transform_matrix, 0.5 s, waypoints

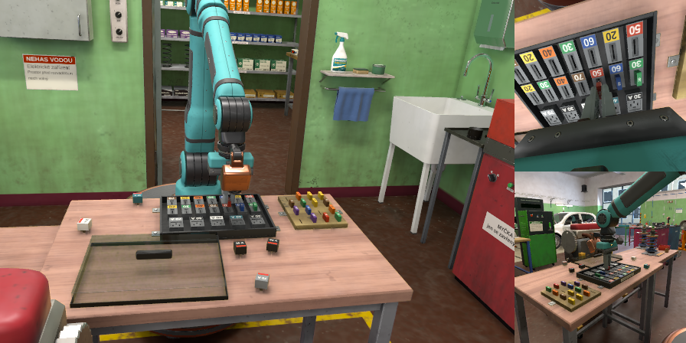R 534 -199 57, 0 0 -100, 44 90 0, 7. Camera 1367 -803 532, -72 60 -36, 62 78 7
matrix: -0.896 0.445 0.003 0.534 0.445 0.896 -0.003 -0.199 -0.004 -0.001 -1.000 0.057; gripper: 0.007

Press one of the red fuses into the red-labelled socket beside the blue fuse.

matrix: -0.895 0.445 0.003 0.534 0.445 0.895 -0.003 -0.199 -0.005 -0.002 -1.000 0.043; gripper: 0.000
